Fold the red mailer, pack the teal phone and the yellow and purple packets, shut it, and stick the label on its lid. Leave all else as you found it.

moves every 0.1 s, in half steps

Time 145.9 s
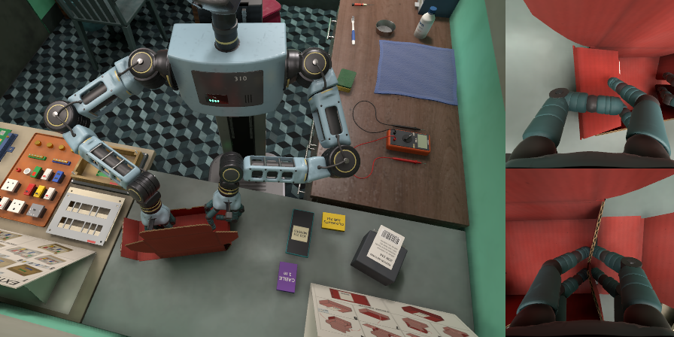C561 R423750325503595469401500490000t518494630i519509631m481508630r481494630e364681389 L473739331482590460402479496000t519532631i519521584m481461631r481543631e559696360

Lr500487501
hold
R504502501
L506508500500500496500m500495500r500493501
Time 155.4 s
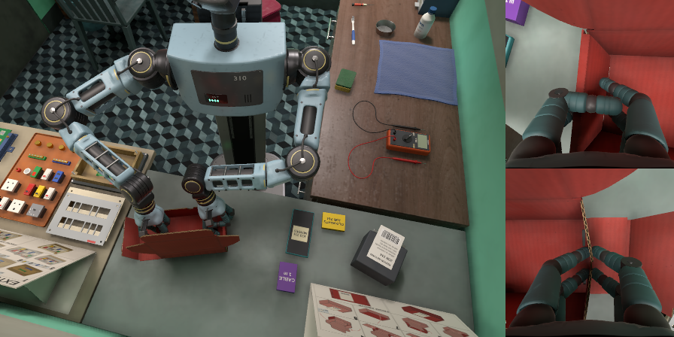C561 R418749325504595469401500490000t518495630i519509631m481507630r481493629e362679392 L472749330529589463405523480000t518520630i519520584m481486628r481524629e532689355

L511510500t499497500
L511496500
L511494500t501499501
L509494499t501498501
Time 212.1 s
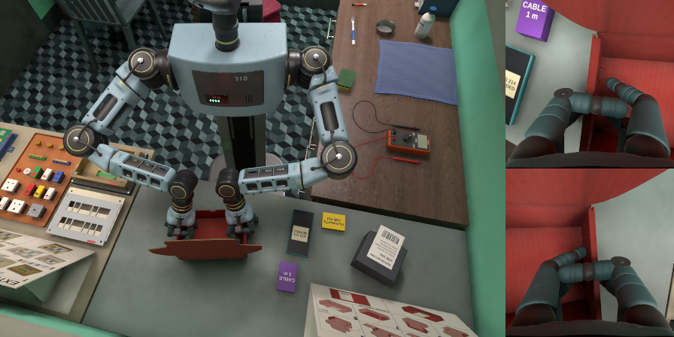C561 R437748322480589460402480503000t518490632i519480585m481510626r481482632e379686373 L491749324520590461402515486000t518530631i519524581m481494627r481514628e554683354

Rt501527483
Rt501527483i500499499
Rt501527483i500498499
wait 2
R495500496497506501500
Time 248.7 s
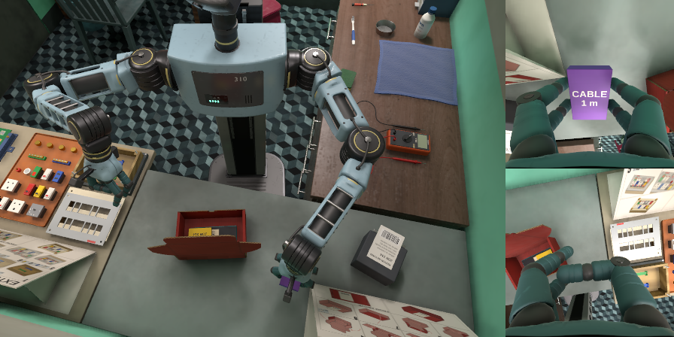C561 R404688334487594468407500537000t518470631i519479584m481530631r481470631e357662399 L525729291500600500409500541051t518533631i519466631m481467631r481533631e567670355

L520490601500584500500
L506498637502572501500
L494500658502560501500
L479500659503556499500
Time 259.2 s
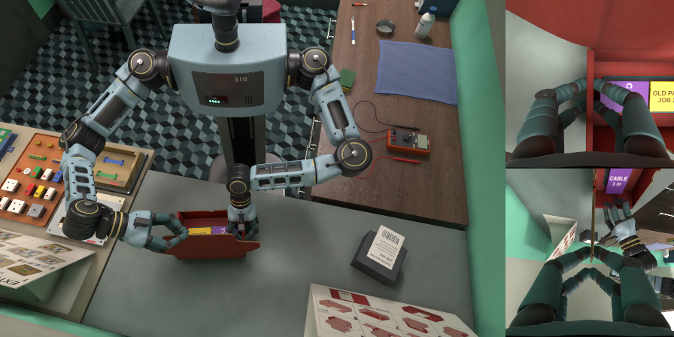C561 R453691306582557500497504600000t518497630i519509630m481504630r481495630e378683372 L489744323502591460400500496003t518510629i519491629m481491629r481510629e563682356

R500500517487500500500
R500500530475500499500
R499502538462500499500
R499504538456500498500
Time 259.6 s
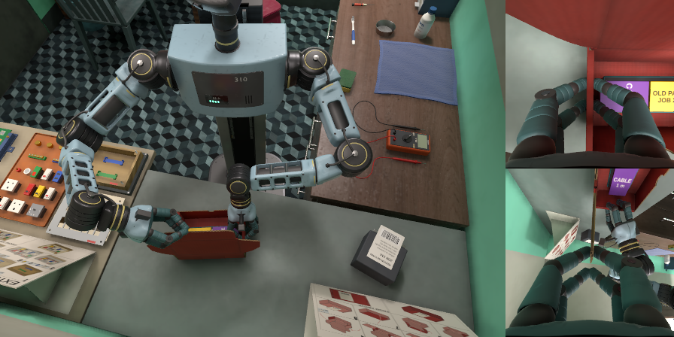C561 R452691309582557494497516599000t518497630i519509630m481504630r481495630e374684377 L489744323502591460400500496003t518510629i519491629m481491629r481510629e563682356

R499506536453500499500
R500508534451498499500
R500510530451498499500 Lt500479489i500533477m500534476r500465475
R500512528451498499500
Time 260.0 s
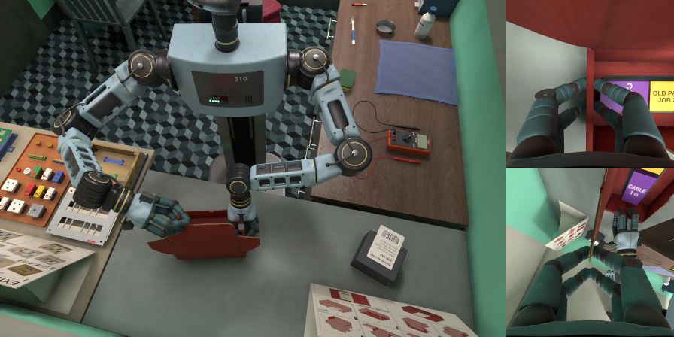C561 R452691314583552479497542591000t519496630i519509630m481504630r481495630e367686387 L489744323502591460400500496003t518510629i519491629m481491629r481510629e563682356

R499514525451500499500
R499516525451500499500
R500518523453500499500
R499522519455500500500 L502498501
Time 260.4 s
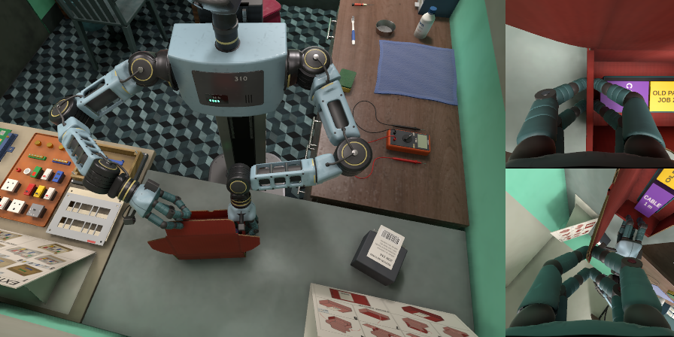C561 R452693318583544467497563578000t519496630i519508630m481504630r481495630e362686397 L489744324501591459400500496003t518510629i519491629m481491629r481510629e563682356

R501526515455500500500
R500530513453500499500i500463471 Lt500480489i500532478m500533477
R498536510451500499500
R499538508456500498500
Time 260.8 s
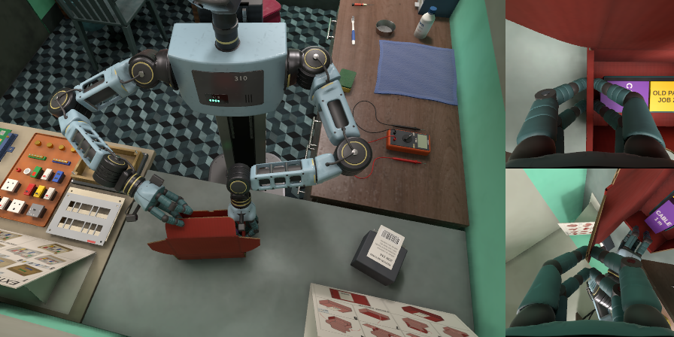C561 R452695320583533456498582558000t519495630i519507629m481504630r481495630e359685405 L489744324501591459400500496003t518510629i519491629m481491629r481510629e563682356

R498532506468500499500
hold
hold
hold
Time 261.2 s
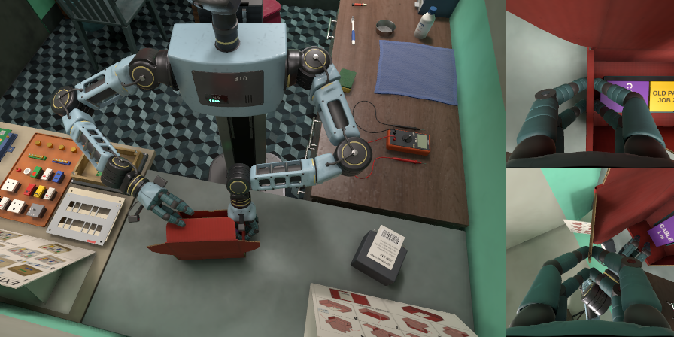C561 R452699321584524451498591542000t518495630i519507630m481504630r481495630e359687408 L489744323502591459400500496003t518510629i519491629m481491629r481510629e563682356

hold
hold
R502516501485500499500
R502530501470500500500
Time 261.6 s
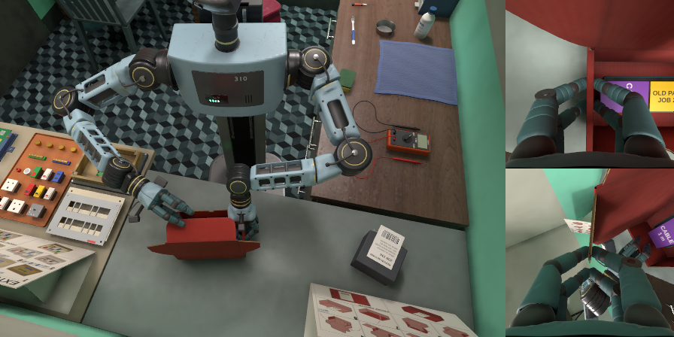C561 R452700321584522450499592538000t518495630i519507630m481504630r481495630e359688409 L489744323502591460400500496003t518510629i519491629m481491629r481510629e563682356

R501542503460500498500
R500546500460500500500e537586537
R500550500462500499500e549592540
R499550497464502499500
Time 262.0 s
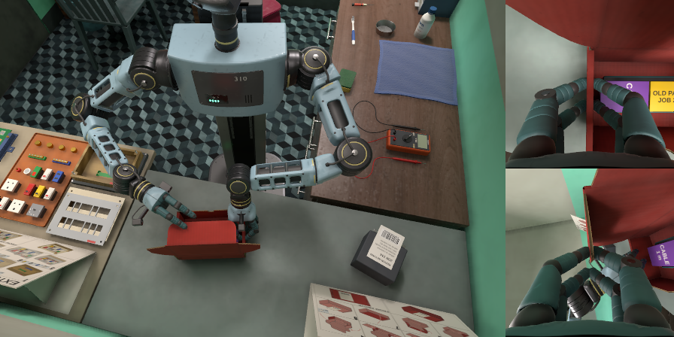C561 R452706321584511447499598518000t518496630i519508630m481504630r481495630e364701414 L489744323502591460400500496003t518510629i519491629m481491629r481510629e563682356

R500548496467502498500
R500544494470502500500
R500532494479500499500
Ri500462469
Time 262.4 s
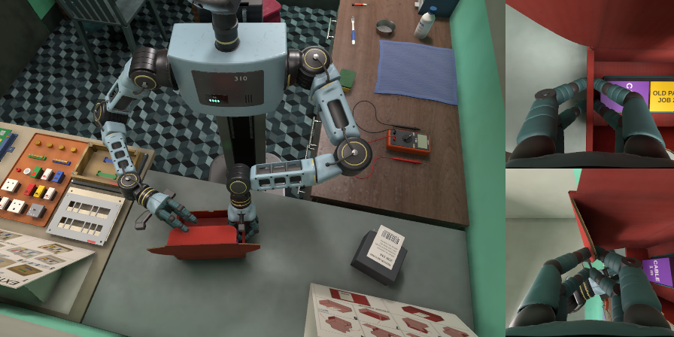C561 R452712320584499446500600499000t517496630i519508630m481504630r481495630e374714420 L489744323502591460400500496003t518510629i519491629m481491629r481510629e563682356

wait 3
Rt502521487i500468478m500468476r500530478 Lt500485493i500526485m500526485r500472483
Rt501507496i500488494m500488494r500511494 Lt500495498i500509496m500510496r500490496
Rt500499500i500501500m500501500r500499500 Lt500501500i500499500m500499500r500501500
Rt500497500i500503500m500503500r500497500 Lt500503500i500497500m500497500r500503500
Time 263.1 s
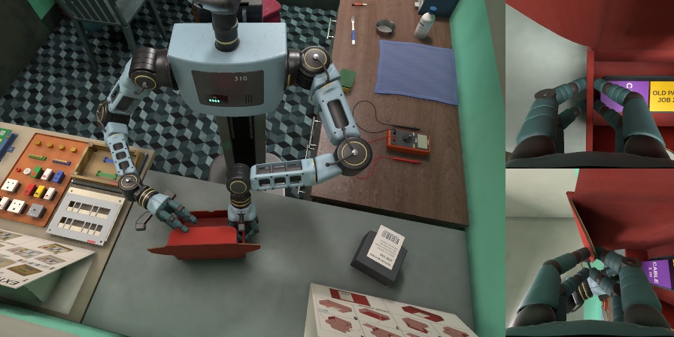C561 R452713320584498446500600497000t517495630i519509631m481505631r481494630e376715420 L489744323502591459400500496005t518511629i519490629m481490630r481511630e563682356

Rt500496500i500505500m500505500r500496500 Lt500505500i500495500m500495500r500504500
Rt501483500i500517500m500517500r500485500 Lt500513500i500487500m500487500r500513500
Rt502480500i500514500m500518500r500484500 Lt500511501i500488501m500488501r500512501
Rt502482499i500510500r500487500 Lt500507501
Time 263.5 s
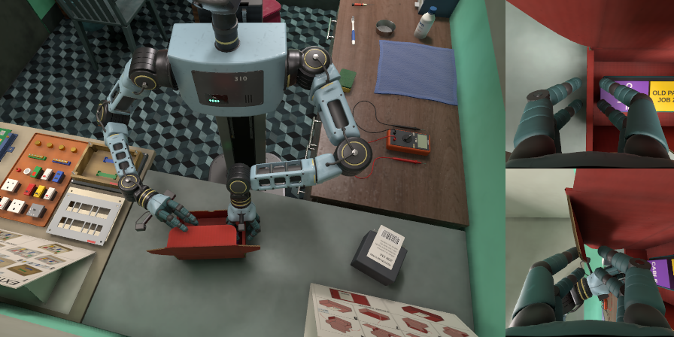C561 R452713320584499446500600498028t518477631i519522631m481518631r481482631e376715420 L489743323502591459400500496028t518523630i519479630m481479630r481521630e563682356

Rt501489499
Lt500501501i500498501
Rt501500500
Rt501504500 Lm500499500
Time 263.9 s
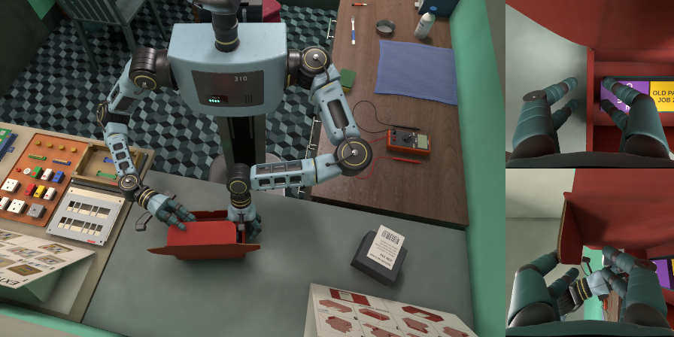C561 R452713320584499446500600498044t519465630i519525631m481525631r481475631e376715420 L489743323502591459400500496034t518525631i519475631m481476631r481525631e563682356

Rt500506500
Rt500507501
Rt500508501
Rt500508500
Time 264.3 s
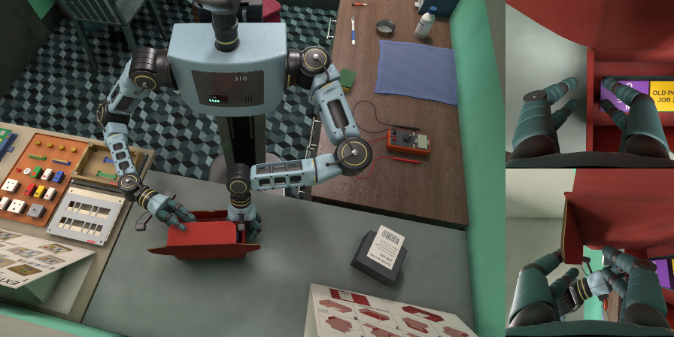C561 R452713320584499446500600498039t519469631i519525631m481525631r481475631e376715420 L489743323502591459400500496034t518525631i519475631m481475631r481525631e563682356

Rt499508500
hold
Rt499506499
Rt500505499
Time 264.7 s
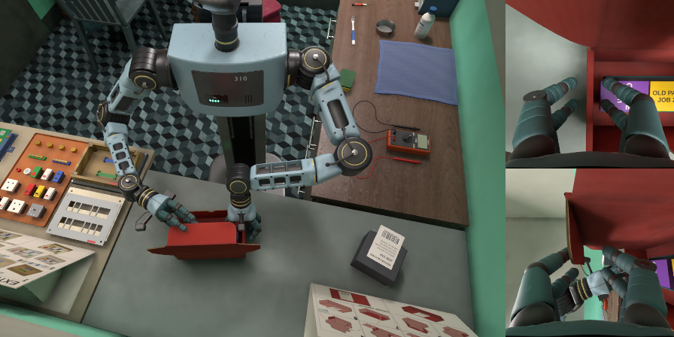C561 R452713320584499446500600498034t518474631i519525631m481525631r481475631e376715420 L489744323502591459400500496034t518525631i519475631m481475631r481525631e563682356

R499500504 L501494503
R478500518 L501472503
R454500532502500501500 L504446501501498503500
R431496542508502501500 L508424501507488509500
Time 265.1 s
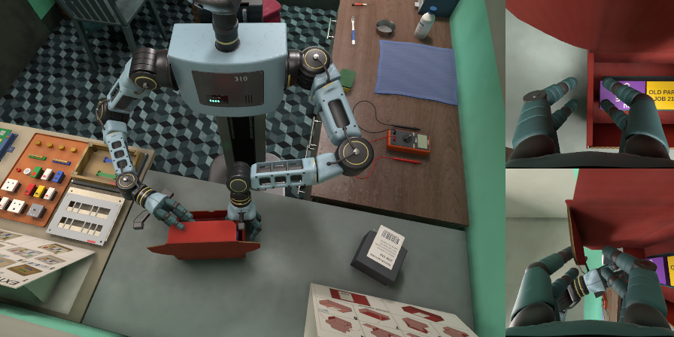C561 R450713321584499446500600498033t518476631i519525631m481525631r481475631e375714423 L489741323501591459400500496034t518525631i519475631m481475631r481525631e563680356

R420490543520504503500 L514416503517474517500
R421478522553512507500t500502499 L523422502529454530500
R430466497584518510500t500501500 L530436500538440540500
R449458477600520512500t500498500e394236413 L532450499540436543500
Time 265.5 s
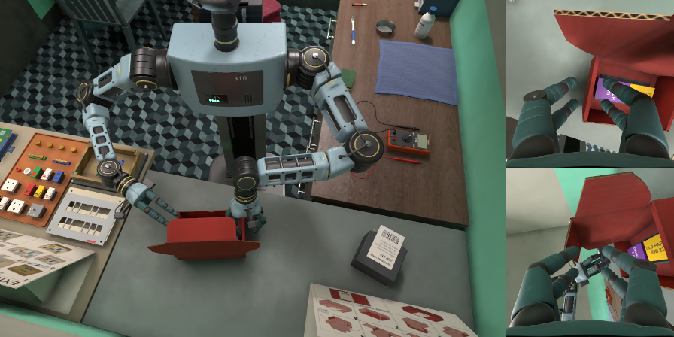C561 R435711326581516443497597524031t518478630i519525631m481525631r481475631e361696428 L492727324495596472405487473034t518525631i519475631m481475631r481525631e569677357

R460462466600518512500t500497500e443214385 L532460499538438540500
R461468455602516513500t500497500e498234373 L534464500538440540500
R454478440610514516500e552266355 L535462503541436543500
R455484426616512516500 L537460503544432547500
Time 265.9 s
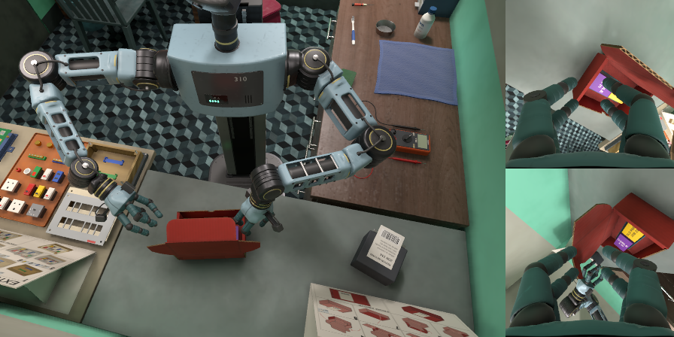C561 R425708319573554458496565576034t518475631i519525631m481525631r481475631e356651408 L496720324478597490426476437034t518525631i519475631m481475631r481525631e577678362

R462492413618508515500 L537460503544430547500
R469496411611504512500 L538462501544432547500
R483496436579502506500 L539460500544430547500
R496496466542500503500 L538460495546428549500
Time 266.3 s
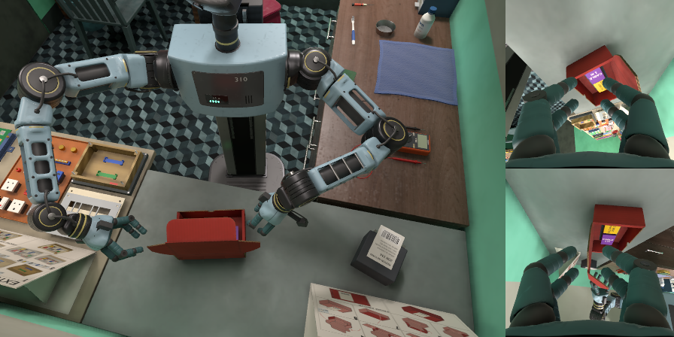C561 R419707305567574498496506600034t518474631i519525631m481525631r481475631e376638378 L502714324454589500465481408034t518525631i519475631m481475631r481525631e587680371

L534462477541434545500
L531466452535444539500
L521478422524462526500
L512490406
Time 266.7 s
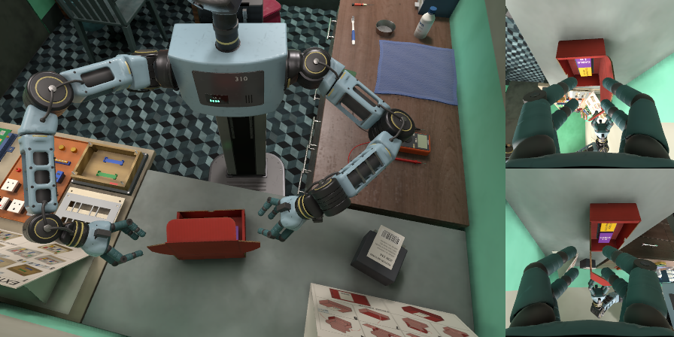C561 R419707305567574503496500600034t518474631i519525631m481525631r481475631e379639375 L507707317434575498501498400034t518525631i519475631m481475631r481525631e592681376

L504498427
hold
hold
L501498503
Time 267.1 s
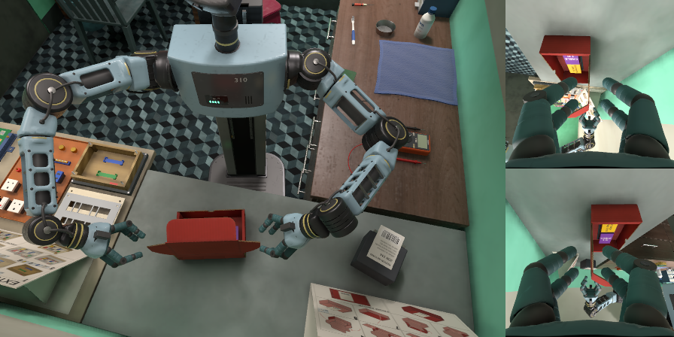C561 R419707304567574503496500600034t518474631i519525631m481525631r481475631e379639375 L508707308433574498504501400034t518525631i519475631m481475631r481525631e587681371

L501498503
hold
hold
hold
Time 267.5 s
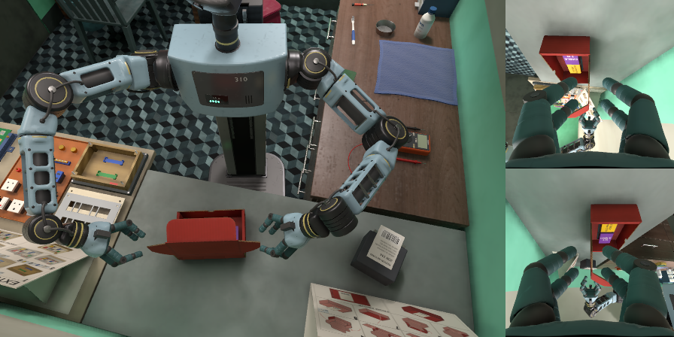C561 R419707304567574503496500600034t518474631i519525631m481525631r481475631e379639375 L508707308433574498504501400034t518525631i519475631m481475631r481525631e587681371

L499500502
L499500502
hold
hold
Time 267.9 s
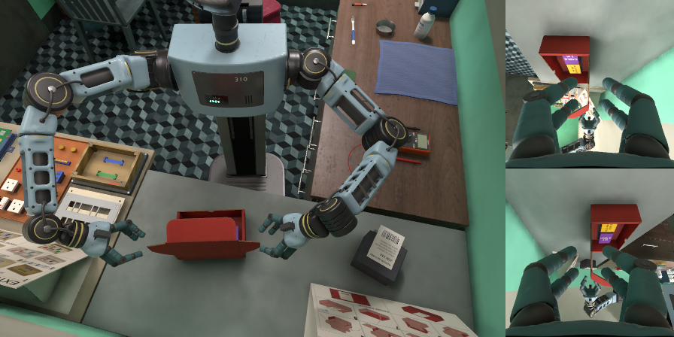C561 R419707304567574502496500600034t518474631i519525631m481525631r481475631e379639375 L507707308433574498504500400034t518525631i519475631m481475631r481525631e587682371

R513518505500498500500 L481516506500498500500
R527534508 L465532508
R536544507500496500500 L457542507500498500500
R538544506 L458544503e483512489
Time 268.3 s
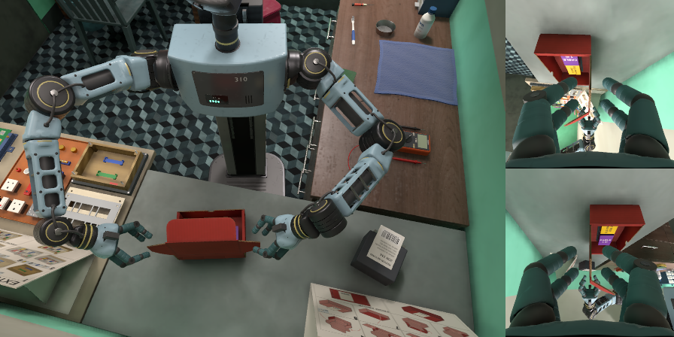C561 R423713305567574504495500600034t518474631i519525631m481525631r481475631e380640373 L502713308433574497505501400034t518525631i519475631m481475631r481525631e585683370

R537542505 L461542502
R535538504 L463538501
R526524505 L474526501
hold
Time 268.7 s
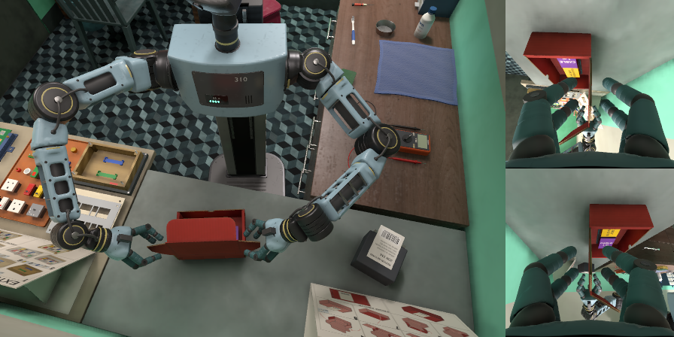C561 R428719305567574504494500600034t518474631i519525631m481525631r481475631e382642371 L496719308433574497505501400034t518525631i519475631m481475631r481525631e583685368

hold
R501500503
hold
hold
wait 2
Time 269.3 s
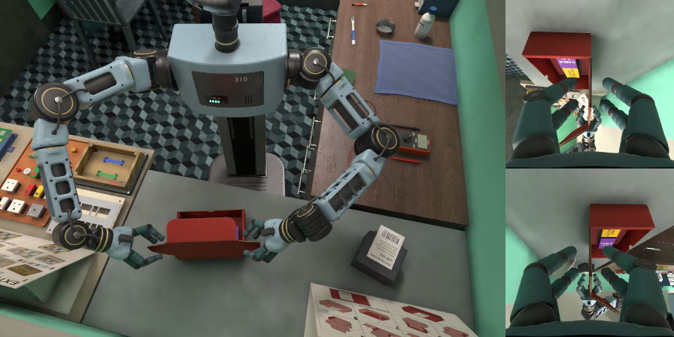C561 R428719305567574504494500600034t518474631i519525631m481525631r481475631e382642371 L496719308433574497505501400034t518525631i519475631m481475631r481525631e582685368

L502498505
hold
hold
hold
hold
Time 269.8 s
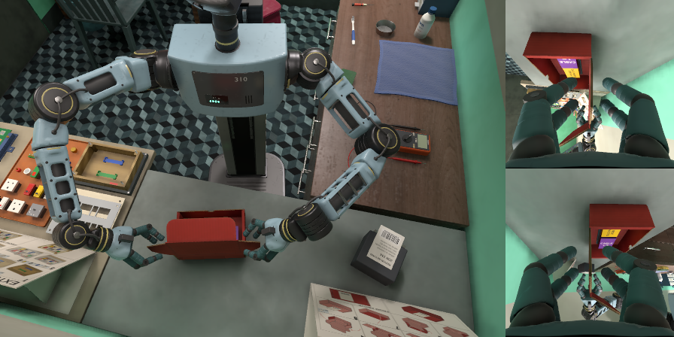C561 R428719305567574504494500600034t518474631i519525631m481525631r481475631e382642371 L496719308433574497505500400034t518525631i519475631m481475631r481525631e583685368

Lt500484500i500508501m500507502
Lt500482499i500512499
Lt500482497i500513498m500508501
Lt500491498i500513497m500511499
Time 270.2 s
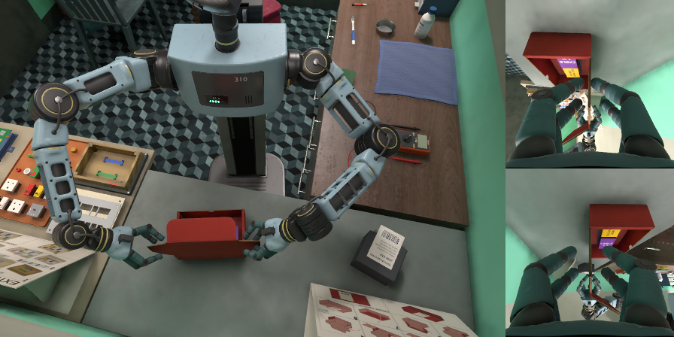C561 R428719305567574504494500600034t518474631i519525631m481525631r481475631e382642371 L496719308433574497505500400004t518507630i519486630m481482632r481525631e583685368

Lt500492498i500512497m500511499
Li500510498m500508499
Lt501494498i500512496
Lt501493497i500512496m500504499
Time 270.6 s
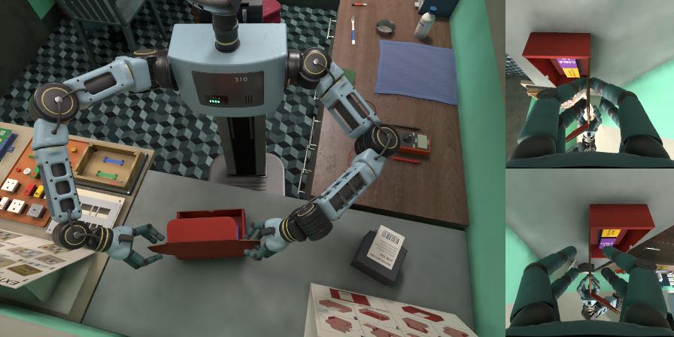C561 R428719305567574504494500600034t518474631i519525631m481525631r481475631e382642371 L496719308433574497505500400000t519505630i519491630m481490632r481525631e583685368

Lt501492496m500506498
Lt501491495m500507498
Lt500490494m500507497
Lt499489493
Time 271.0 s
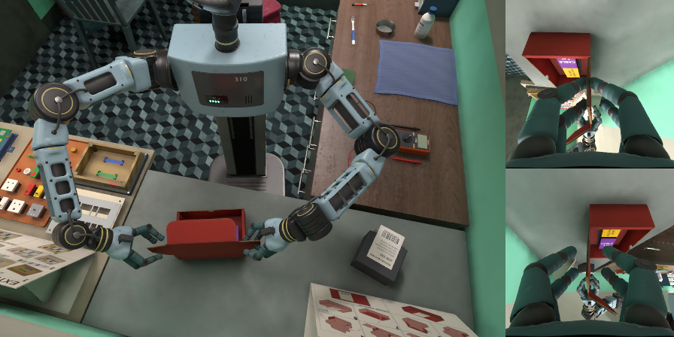C561 R428719305567574504494500600034t518474631i519525631m481525631r481475631e382642371 L496719308433574497505500400000t519505630i519491631m481493631r481525631e583685368

hold
hold
Rt500515501i500492502m500492502
Rt500517500i500489500
Rt500518498i500488498m500491501
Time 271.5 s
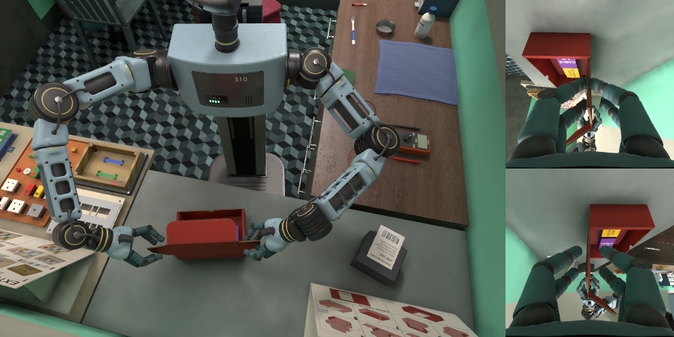C561 R428719305567574504494500600018t518486632i519520632m481521632r481475631e382642371 L496719308433574497505500400000t518505629i519491631m481493631r481525631e583685368

Ri500486497m500489499
Rt500507498i500487496m500490498
Rt500507498i500490498
Rt500508497i500488496
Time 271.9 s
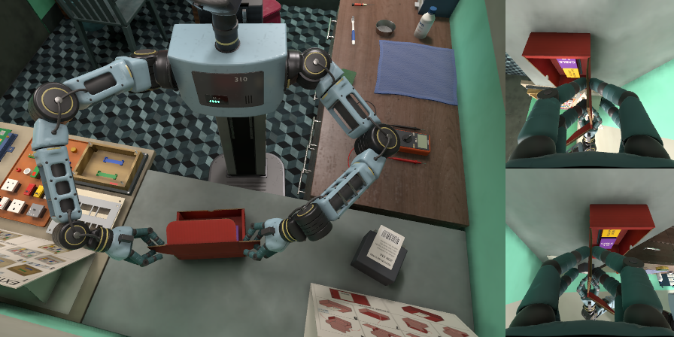C561 R428719305567574504494500600000t518494630i519509630m481511631r481475631e382642371 L496719308433574497505500400000t518505629i519491631m481493631r481525631e583685368

Rt501510496i500487496m500498500
Rt501511495
Rt501512494
Rt500512493
Rt499512492
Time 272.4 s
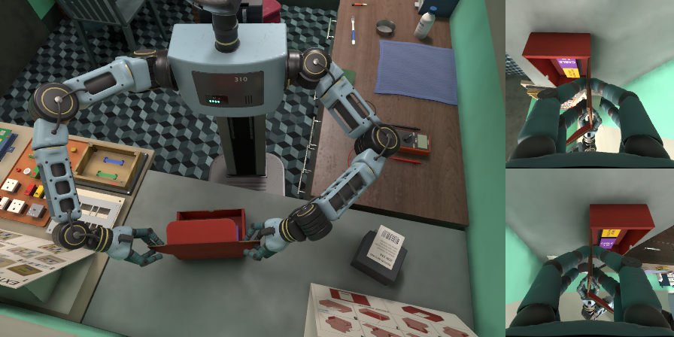C561 R428719305567574504494500600000t519495630i519509631m481508631r481475631e382642371 L496719308433574497505500400000t518505629i519491631m481493631r481525631e583685368

hold
hold
R500498506500518500500 L500500504500484500500
R501498509500534500500 L500500506500470500500
R501498515500548500500 L500498511500458500500
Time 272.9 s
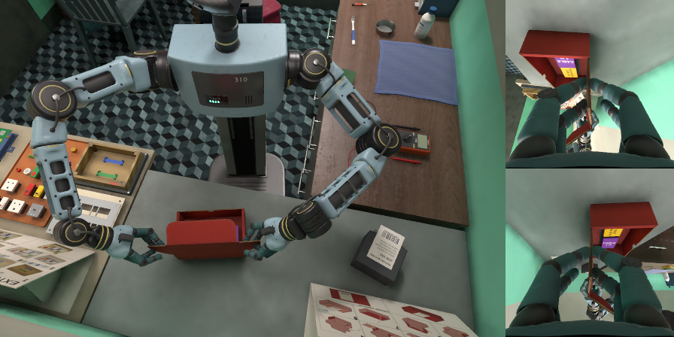C561 R428719305567574501499500600000t518496629i519509631m481509631r481475631e380641373 L496719308433574494509500400000t518505629i519491631m481493631r481525631e584685370

R502498518500552500500 L499498515500450500500
R502498518500556500500 L497500518500446500500t500499500m500499500
R503498520500558500500t501501500 L497500520500442500500t501498500
R507498522500560500500m500496498 L493500523500442500500t501495500
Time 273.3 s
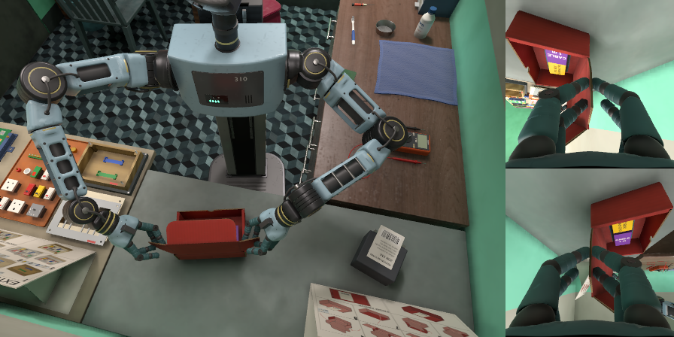C561 R428719308563574478533500594000t518494630i519508631m481511632r481475631e375635381 L496719310439575473541500409000t518508631i519493630m481490631r481525631e589684374

R509498522500560500500t501504500m500493497 L491500524500440500500t501490498m500502500
R512500524500560500500t501510497m500490496 L487500523499440502500t501488496m500505499
R515500523500558500500t501512496i500492496m500488495 L485500522499440502500m500507498
R518500522502558501500m500486494 L481500521501442503500
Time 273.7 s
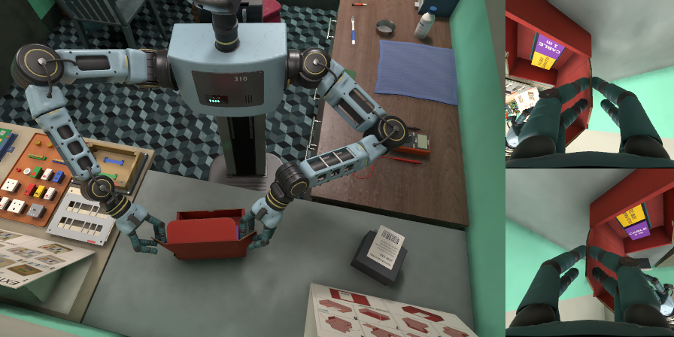C561 R430719311552574457564500577000t519491632i519505630m481510632r481475631e376628387 L495719313452575454569499428000t519507632i519493630m481491632r481525631e589685374

R518500520502556501500 L480502518502444501500
R519500518500554500500 L479502516500446500500
R520500516500548500500 L478500513500450500500
R515500512500532500500 L483500511499466502500
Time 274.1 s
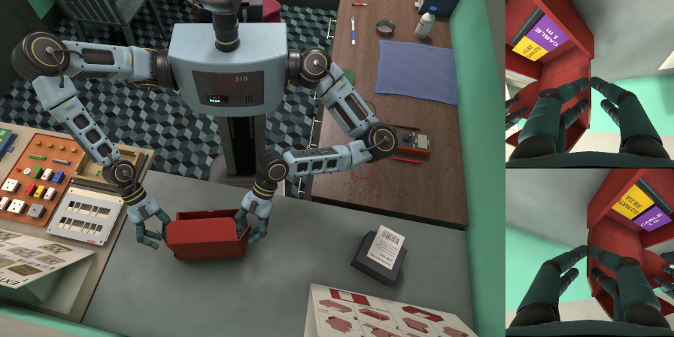C561 R433719314536575444584500554000t519492632i519506630m481508631r481475631e383621386 L492719316468574441588500453000t519507632i519493630m481492631r481525631e581690369

hold
R503500503501506498500 L497500503500492500500
hold
hold
